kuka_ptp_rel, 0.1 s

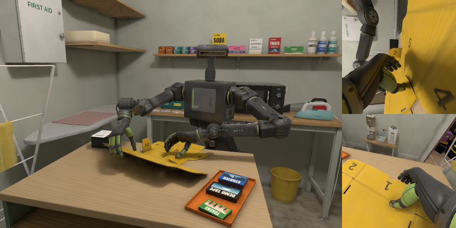R joints 74 9 -51 50 56 -61 30, 704 -25 87, -2 39 -92, 99 11 3, 70, tips 15 3 125, 21 90 126, 4 87 125, -12 87 122, -27 91 109. L joints 63 53 -82 116 60 -18 -42, 485 52 28, 71 -28 -64, 18 96 -22, 51, tips 14 -14 124, 21 -80 125, 4 -80 125, -12 -81 122, -27 -83 109. Torso joints 367. Base. Camera 1331 649 445, -79 -57 -21, -59 81 1

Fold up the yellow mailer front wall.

R: PTP_REL {A1 0.75, A2 0.33, A3 -0.75, A4 0.83, A5 0.54, A6 -1.03, A7 1.43}
R: GRIP(63.9)
R: SET_thumb({thumb_x 0.0, thumb_y 1.7, thumb_z 0.1})
R: SET_index({index_x 0.0, index_y -1.4, index_z 0.0})
R: SET_middle({middle_x 0.0, middle_y -1.5, middle_z 0.0})
R: SET_ring({ring_x 0.0, ring_y -1.5, ring_z 0.0})
R: SET_little({little_x 0.3, little_y -2.5, little_z 0.0})
L: GRIP(57.1)
